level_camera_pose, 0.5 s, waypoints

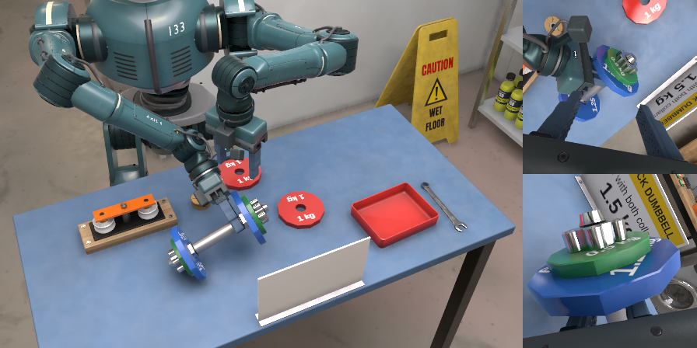R -49 954 831, 53 54 -65, -2 -76 -65, 26. L -46 781 843, 0 100 1, 83 0 -56, 68. Base. Camera 1056, 0 69 72, 100 0 0
R488738458553554435498424435026 L488695461500600501583500444068 B500500500

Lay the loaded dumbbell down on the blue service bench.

R494744461539556427518418446008 L488695461500600500583500444068
